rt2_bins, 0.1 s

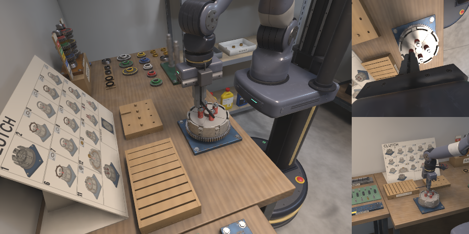R 445 183 1003, 1 0 -100, -100 -2 -1, 4. Base. Camera 635 631 1344, -20 -75 -63, -95 31 -8

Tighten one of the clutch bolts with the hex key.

0 128 128 128 128 127 103 254 128 128 128
